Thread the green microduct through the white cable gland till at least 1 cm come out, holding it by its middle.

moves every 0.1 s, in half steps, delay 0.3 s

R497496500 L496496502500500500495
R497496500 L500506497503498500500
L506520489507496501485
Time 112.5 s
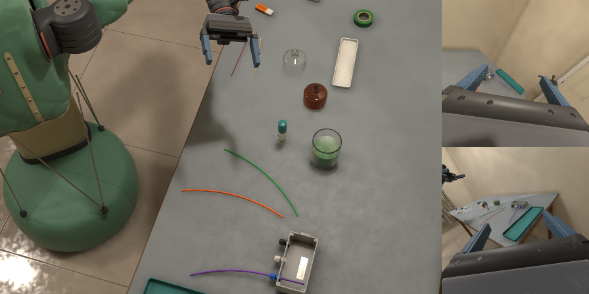C559 R398836340592507538538501408110e275900396 L485789483513507401407466485110e456827654

L515542479513494500500
L521564468520490501488e530458476
L526580462524488499500e539464468
L527586460526486500488e547474458
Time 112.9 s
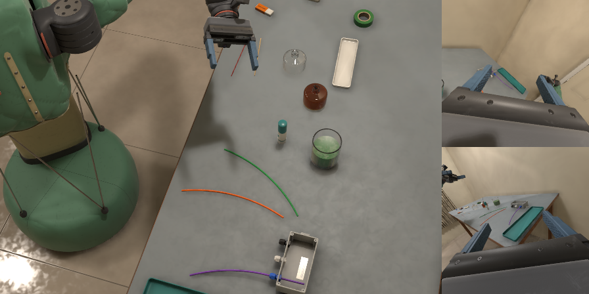C559 R398836340592507538538502408110e275900396 L486792481515510402408466482095e456825654

L529590462527486502500e552478449
L528592463527486502488e554482444
R496496502 L526592465528486500500e556488438
L524590465528486500489
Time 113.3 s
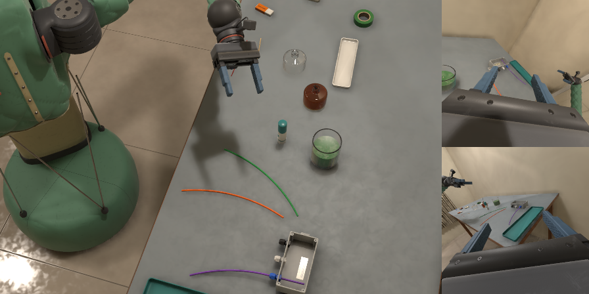C559 R398836340592507538538502408110e275899396 L493809473523527407410470469071e463818649

L525592466528486500500
L524590471527486502488
L520594472527484502500
L519594474528484500500
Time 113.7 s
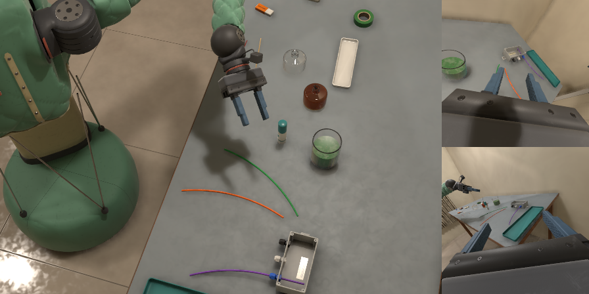C559 R398836340592507538538502408110e274900396 L499830465532545417414477455048e473816638

L518598478528486500500
L515598481527486502500
L512592489526486500500
L508584494524488499497
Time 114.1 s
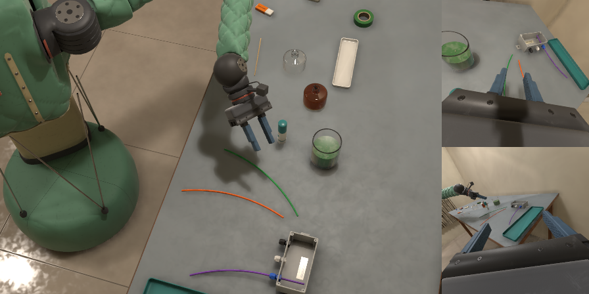C559 R398836340592507538538502408110e274900396 L503848460538559429419485444036e483814625

L504566498520490501500
L500546500514494501497
L499524502507496501500
L497506503
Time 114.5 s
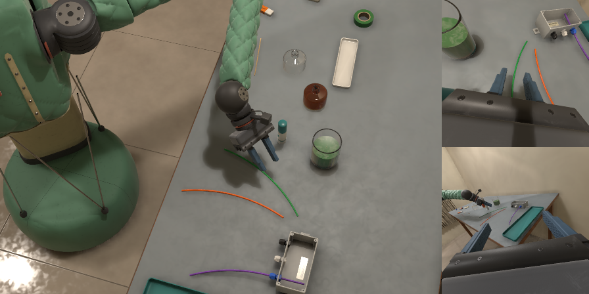C559 R398836340592507538538502408110e274900396 L507870457544572447425497434036e491815613

hold
hold
hold
hold
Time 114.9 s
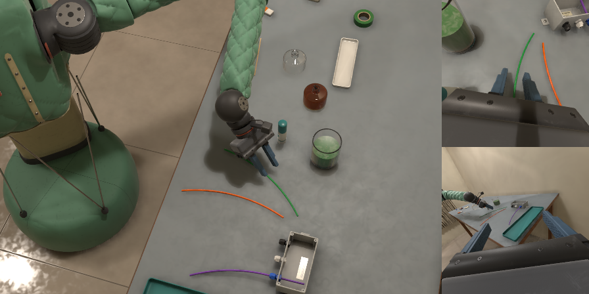C559 R398836340592507538538502408110e274900396 L507875457545575451427500432033e493816608

hold
hold
L496494502
L496492502
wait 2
L497496503
hold
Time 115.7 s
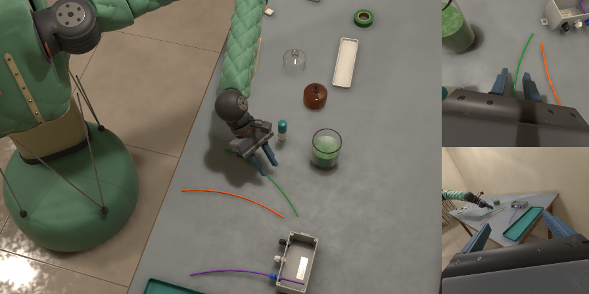C559 R398836340592507538538502408110e274900396 L507874457545575451427500432033e493816608

L497498500500500500489
L496502499
L496506499
L496508499
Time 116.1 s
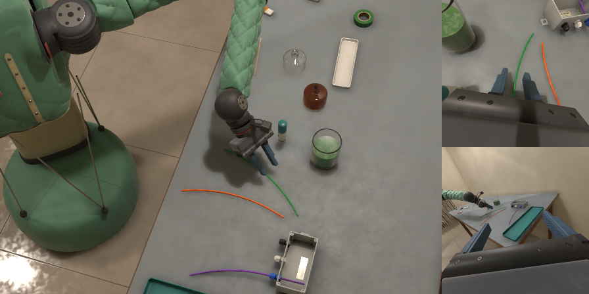C559 R398836340592507538538502408110e274900396 L507874457545575451427500432033e493816609

L494508498
L494506498
L497506497
L498508499501500498500
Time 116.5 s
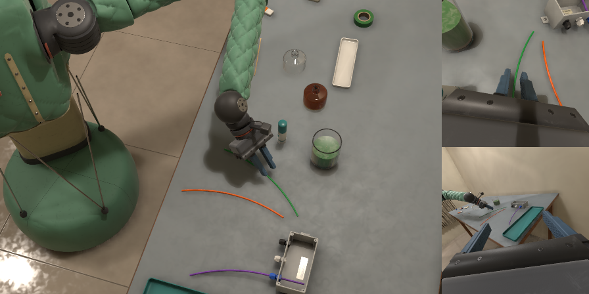C559 R398836340592507538538502408110e274900396 L506876457545575451427500432022e493816608

L497508500
L496506502
L497504503
L499502502
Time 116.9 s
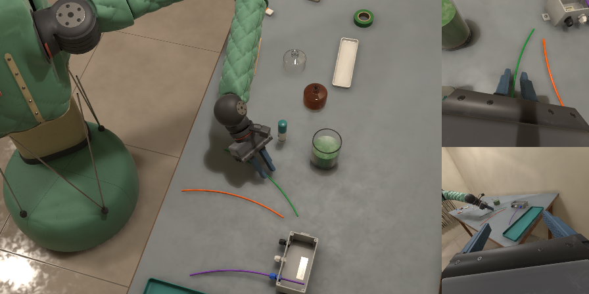C559 R398836340592507538538502408110e274900396 L506879456545575452427500432022e494816607

L499502502
L499504502
L499504502
L497504500
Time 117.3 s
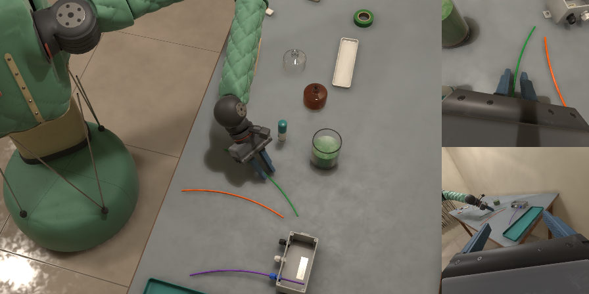C559 R398836340592507538538502408110e274900396 L506880456545575452427500432022e494816606

L497504500
L499496502
hold
hold
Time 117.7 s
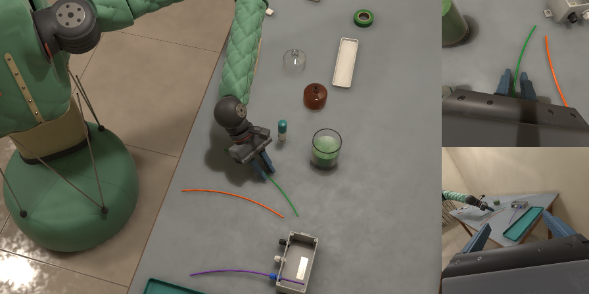C559 R398836340592507538538501408110e274900396 L506881456546575451427500432021e494816606

hold
hold
hold
L496496502500500500492
hold
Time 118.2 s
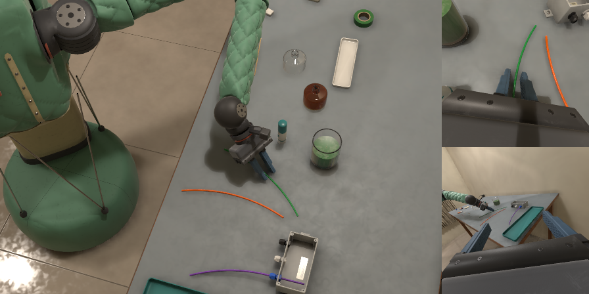C559 R398836340592507538538502408110e274900396 L506881456545575452427500432022e494816606

L497496500
hold
L497496500498500499486
hold
L499496502
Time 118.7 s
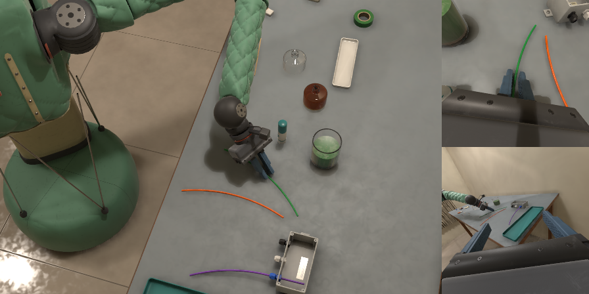C559 R398836340592507538538502408110e274900396 L506881456545575452427500432014e494816606

hold
L499492502
L497482500
L497470500
L496454499
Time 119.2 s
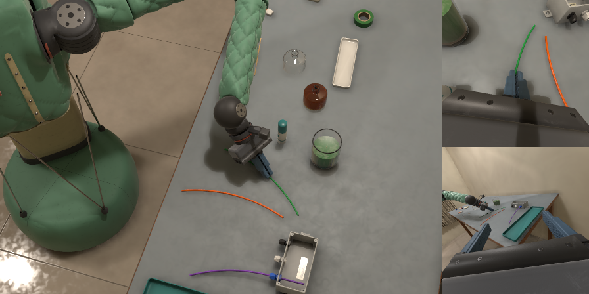C559 R398836340592507538538502408110e274900396 L506881456546574451427500432003e494816606

L494444498
L494444495
L494452492
L494464492
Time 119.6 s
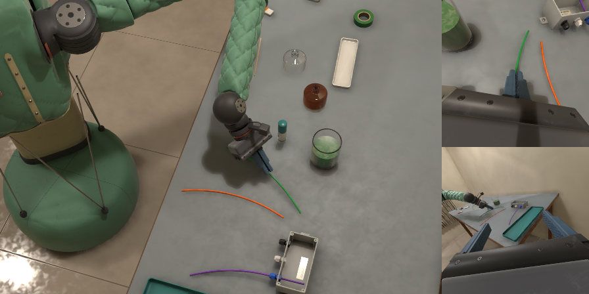C559 R398836340592507538538502408110e274900396 L506874456546574451427500432003e494816607

L494478495
hold
L497494500
hold
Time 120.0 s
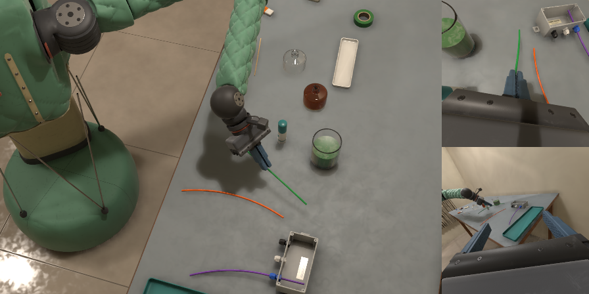C559 R398836340592507538538502408110e274900396 L505866454546574451427500432003e494816606

hold
hold
hold
hold
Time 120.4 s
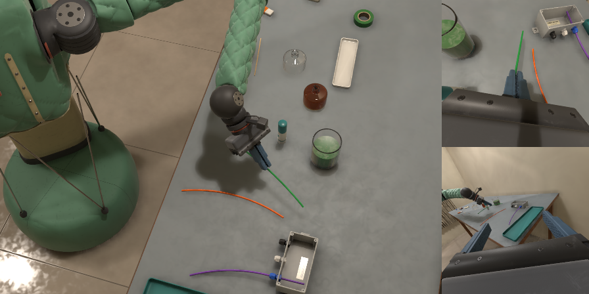C559 R398836340592507538538502408110e274900396 L504866454546574451427500432003e494816606

hold
hold
hold
hold
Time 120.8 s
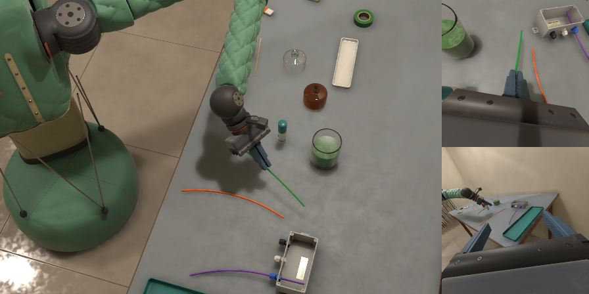C559 R398836340592507538538502408110e274900396 L504866454546574451427500432003e494816606

hold
L485492493500498500500
L470488483500492500500
L453484466501486498500
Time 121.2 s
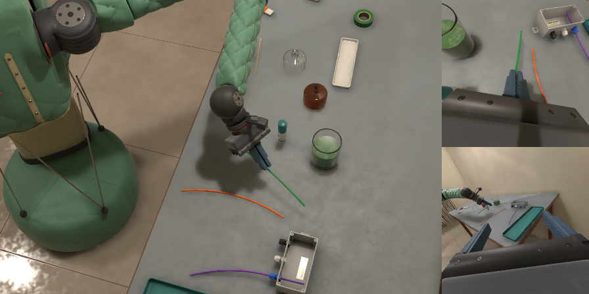C559 R398836340592507538538502408110e274900396 L504866454546574451427500432003e494816606

L440484451500482497500
L433486440498480499500
L432486434498478499500
R496496502 L435488431500478497500
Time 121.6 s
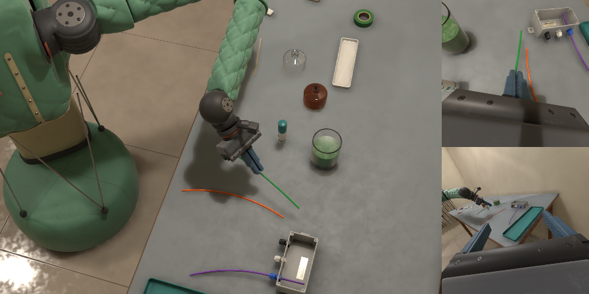C559 R398836340592507538538502408110e274900396 L498864449549574455432501427003e497817599

L437492428500478497500e525528347
L441496423498478499500e516524348
L447498423498478499500e506522347
R497496503 L450504423500478500500e498526351
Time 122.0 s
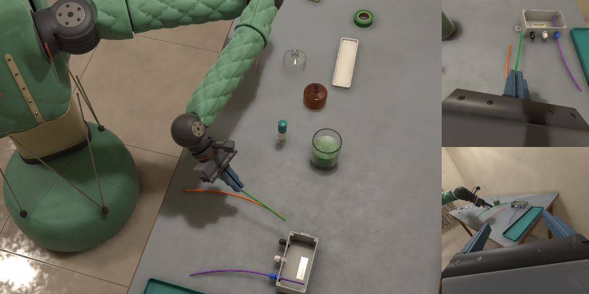C559 R398836340592507538538502408110e274900396 L484862435556574462444501417003e505824574

L454508421500478497500
L462516427500480497500
L470524436498482499500
L487522459498486499500
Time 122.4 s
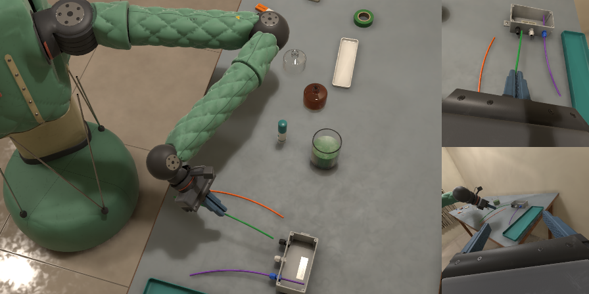C559 R398836340592507538538502408110e274900396 L474863418562573472458500409003e507828543

L498520477498492499500
L501510493500496500500
L500502500
hold
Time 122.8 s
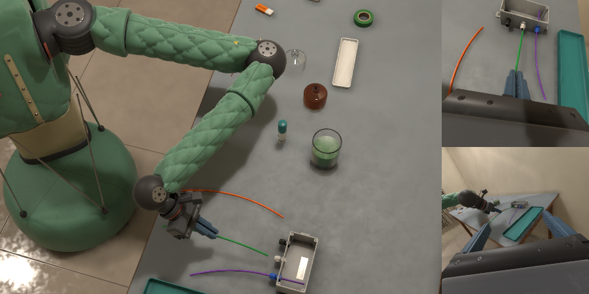C559 R398836340592507538538502408110e274900396 L470867406566572479469501405003e504833522

hold
L497496500
hold
R497496500
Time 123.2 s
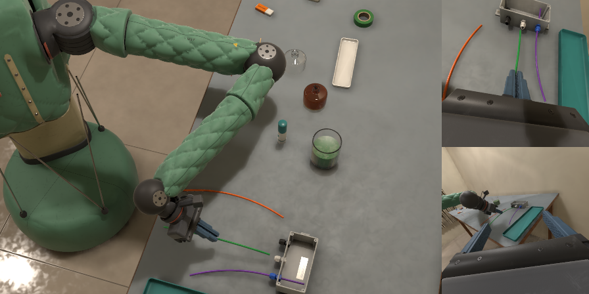C559 R397836340592507538538502407110e274900396 L470869405566573480470501404003e504834521

hold
hold
hold
hold
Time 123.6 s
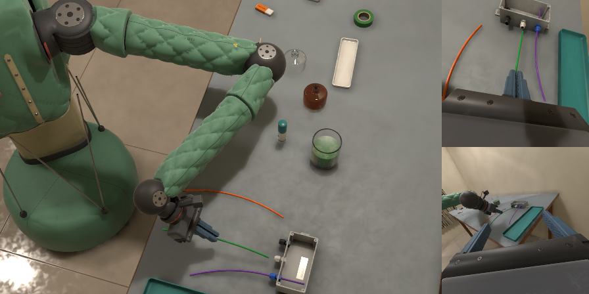C559 R398836340592507538538502408110e274900396 L470869405566573480470501404003e504834521

hold
hold
R499496502
hold
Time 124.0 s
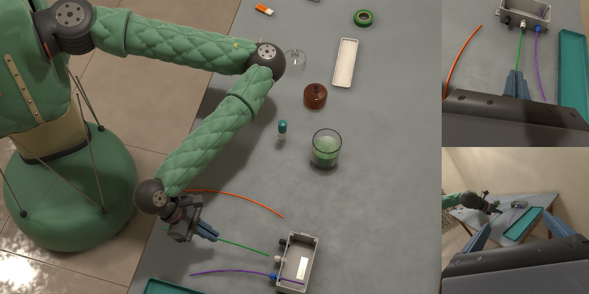C559 R398836340592507538538502408110e274900396 L470869405566573480470501404003e504834521

L499496502
hold
hold
hold
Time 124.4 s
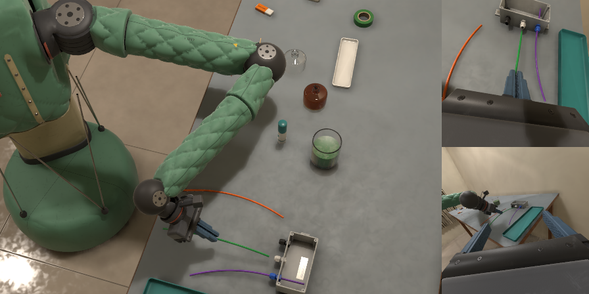C559 R398836340592507538538502408110e274900396 L470869405566573480470501404003e504834521

hold
L500496500
L503496497
L507496495
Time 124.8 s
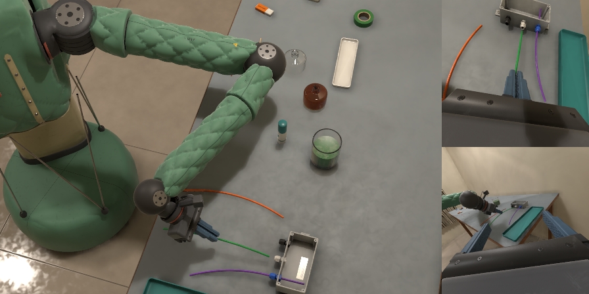C559 R398836340592507538538502408110e274900396 L470869405566573480470501404003e504834521

L507498495
L505498497
L507496498
L507496498
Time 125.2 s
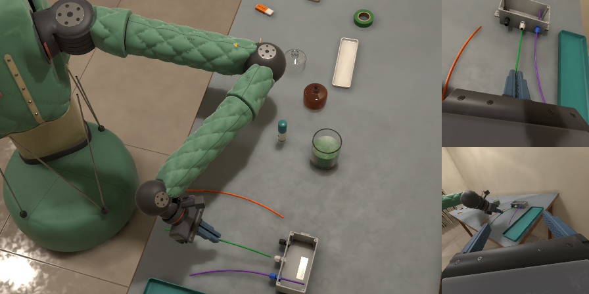C559 R398836340592507538538502408110e274900396 L471869404566573480471501404003e504834521

L507498498
R496498502 L507498498
L506498499
hold
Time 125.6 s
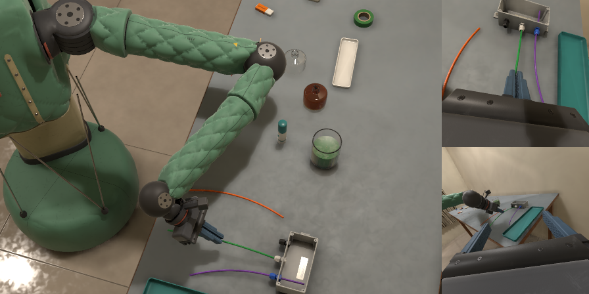C559 R398836340592507538538502408110e274900396 L473869404566573480470501404003e504834521

L499496502
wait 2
L499498507498510499500
L501502514498522499500
L505504519498530499500
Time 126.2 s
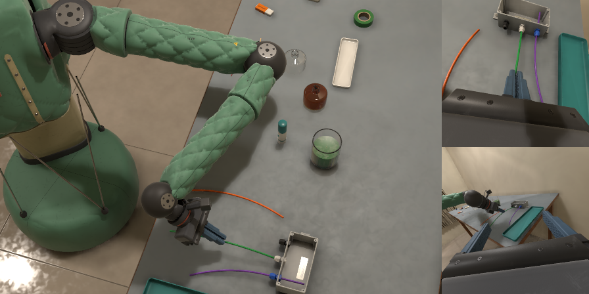C559 R398836340592507538538502408110e274900396 L475870403566573480470501404003e504834522

L508506519498532499500
R497496500 L509510515498532499500
L508514512500528500500e505494548
L509516508500520500500e502494530
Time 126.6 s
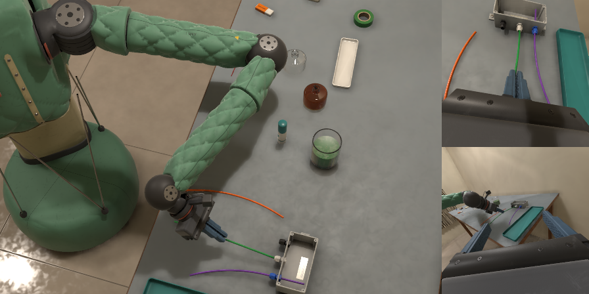C559 R398836340592507538538502408110e274900396 L475871406563572471458500409003e505833530

L510514503498512499500
L514510499
L518506494
L519504490498498499500
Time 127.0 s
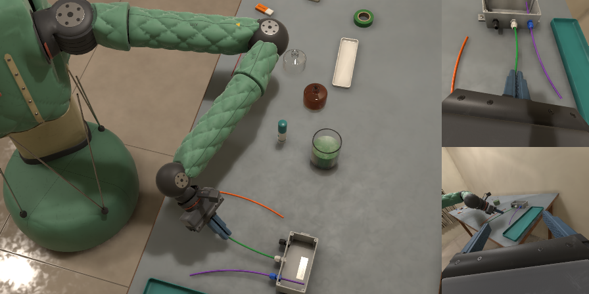C559 R398836340592507538538502407110e274900396 L477874408557571459442500419003e507831541

L520500485500496497500
L521498484500492497500
L523496485498490499500
L521498487497492497500
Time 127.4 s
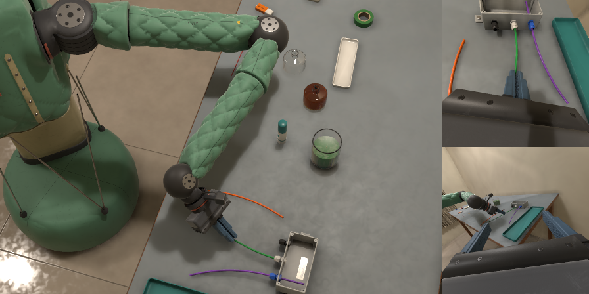C559 R398836340592507538538502408110e274900396 L481876407557571458440500420003e507832543

L519498490498494496500
L514498493500494497500
L507496495
hold
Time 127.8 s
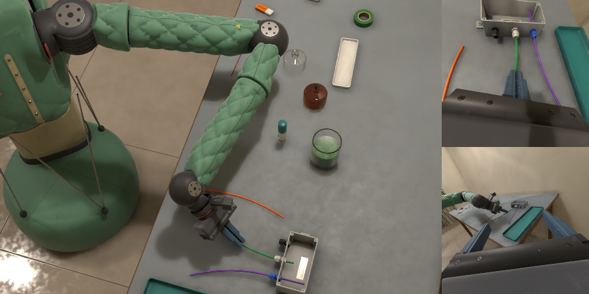C559 R398836340592507538538502408110e274900396 L486877404559570460444500417003e506833540

L500496500
hold
hold
L497496500498500499523
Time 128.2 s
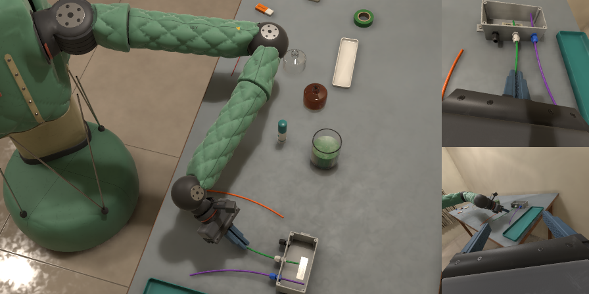C559 R398836340592507538538502408110e274900396 L489877402562569462447501415003e506833538

hold
L496496502500500500500
hold
L499496502500500500504
hold
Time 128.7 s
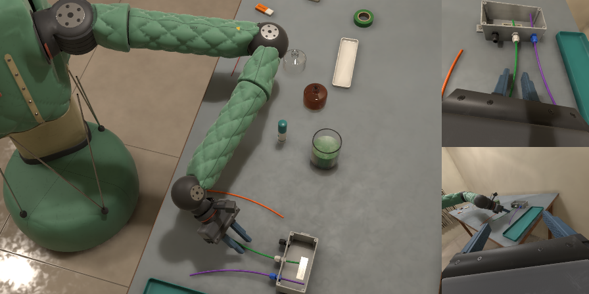C559 R398836340592507538538502408110e274900396 L489877402562568461447500415026e506833538

L499494502500500500517
L496482502
L493466502500500500525
L486448507
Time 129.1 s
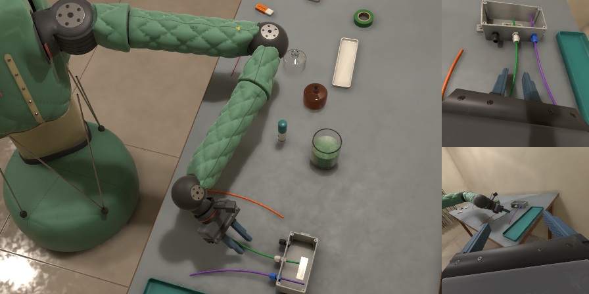C559 R398836340592507538538502408110e274900396 L489877402562569462447500415040e506833538

L479432513500500500533
L472424518e501480493
L468424520500500500517e500476490
L465430520
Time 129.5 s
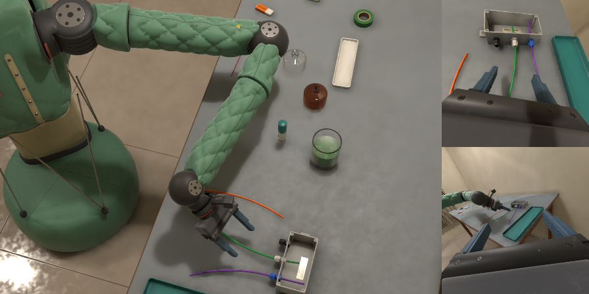C559 R398836340592507538538502408110e274900396 L487870403562569462447500415083e506832539

L468438520
L475452515
L483470512
L489484507
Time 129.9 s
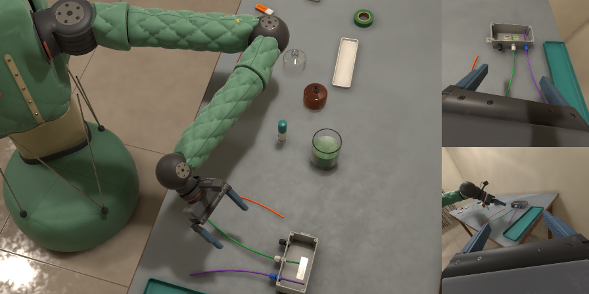C559 R398836340592507538538502408110e274900396 L482857407561569461447500415110e507827539

hold
hold
hold
L497496500
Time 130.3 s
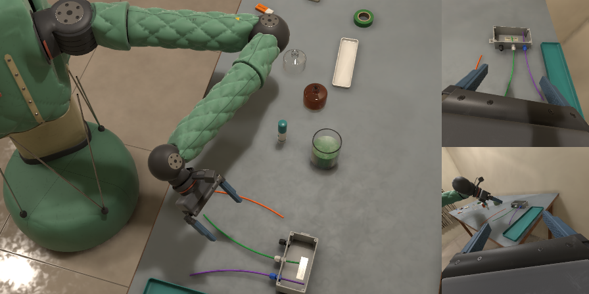C559 R398836340592507538538502408110e274900396 L478850409561569462447500415110e507825539

hold
L496496499
hold
hold
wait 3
